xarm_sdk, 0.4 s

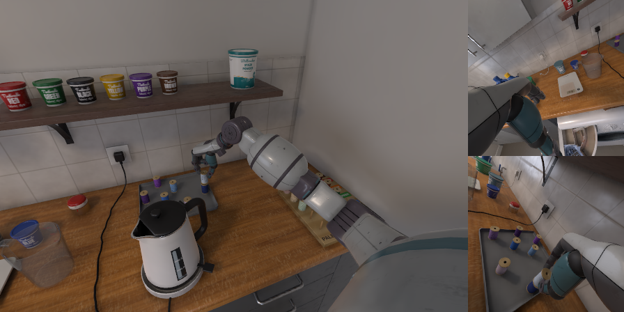R 747 -417 116, 10 4 -99, 92 38 11, 12, tips 21 35 153, 23 80 155, 9 54 80. L 447 455 326, 0 0 -100, -100 0 0, 119, tips 21 14 152, 30 -130 154, 6 -130 154. Base. Head -39 32. Camera 119 -57 631, 66 -54 -52, -64 -77 0
right.set_servo_cartesian([747.2, -417.3, 116.3, 173.7, 0.4, 112.6])
right.set_gripper_position(85)
right.move_thumb(21.2, 34.8, 153.1)
right.move_index(23.0, 80.0, 155.2)
right.move_middle(9.1, 54.1, 79.9)
left.set_servo_cartesian([447.4, 455.1, 326.2, -179.9, -0.2, -90.0])
left.set_gripper_position(850)
left.move_thumb(21.4, 13.5, 151.9)
left.move_index(29.9, -129.6, 153.6)
left.move_middle(5.8, -130.1, 154.5)
base.move(0.0, 0.0, 0.0)
head.move(-39.5, 31.6)

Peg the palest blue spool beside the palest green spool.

right.set_servo_cartesian([652.8, -471.6, 116.1, 174.3, 0.0, 111.8])
right.set_gripper_position(0)
right.move_thumb(22.1, 44.3, 150.3)
right.move_index(25.0, 70.0, 152.2)
right.move_middle(9.1, 56.3, 78.8)
left.set_servo_cartesian([447.2, 454.8, 326.4, -180.0, 0.0, -90.0])
